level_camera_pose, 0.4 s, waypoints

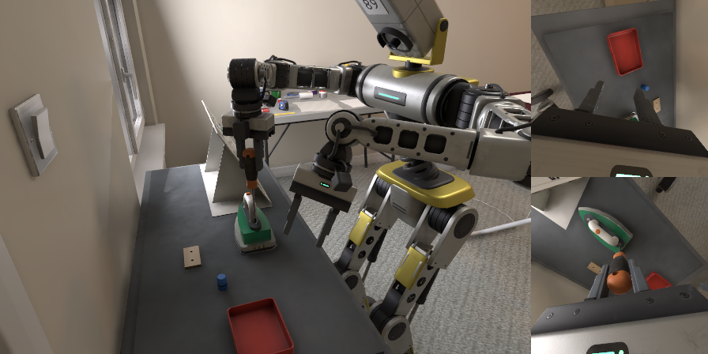R -48 328 762, 1 100 0, 91 0 -41, 33. L 56 383 548, -37 91 -18, -92 -32 24, 54. Base. Camera 574, -2 43 90, 100 4 0
R488582440501600500591500459033 L514596387463591482408468524054 B500500500

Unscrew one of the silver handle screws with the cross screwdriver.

R488581440501600500544500410000
